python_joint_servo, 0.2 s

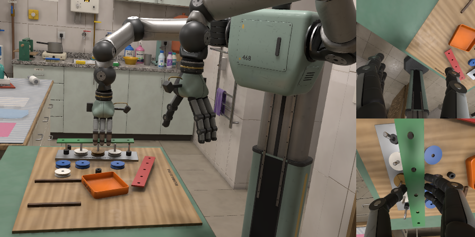R joints 85 64 -102 100 -74 -5 70, 482 -396 96, 0 0 -100, 56 83 0, 35, tips 0 -27 145, 23 26 146, 0 26 146, -23 26 146. L joints 117 15 -118 95 -68 25 -102, 541 63 263, 0 0 -100, 0 -100 0, 126, tips 0 76 145, 23 -74 147, 0 -74 147, -23 -74 147. Torso joints 873. Base. Camera 1247 708 527, -70 -67 -24, -71 70 9
right.servo_j([1.486, 1.119, -1.775, 1.745, -1.300, -0.091, 1.214])
right.gripper.move(0.035)
right.move_thumb(0.000, -0.027, 0.145)
right.move_index(0.023, 0.026, 0.146)
right.move_middle(0.000, 0.026, 0.146)
right.move_ring(-0.023, 0.026, 0.146)
left.servo_j([2.048, 0.257, -2.057, 1.653, -1.180, 0.428, -1.774])
left.gripper.move(0.126)
left.move_thumb(0.000, 0.076, 0.145)
left.move_index(0.023, -0.074, 0.147)
left.move_middle(0.000, -0.074, 0.147)
left.move_ring(-0.023, -0.074, 0.147)
torso.move(0.873)
base.move(0.000, 0.000, 0.000)

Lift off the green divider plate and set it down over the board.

right.servo_j([1.445, 0.995, -1.786, 1.639, -1.254, -0.097, 1.234])
right.gripper.move(0.020)
right.move_thumb(0.000, -0.016, 0.142)
right.move_index(0.023, 0.020, 0.145)
right.move_middle(0.000, 0.019, 0.145)
right.move_ring(-0.023, 0.021, 0.145)
left.servo_j([2.048, 0.256, -2.056, 1.654, -1.180, 0.428, -1.772])
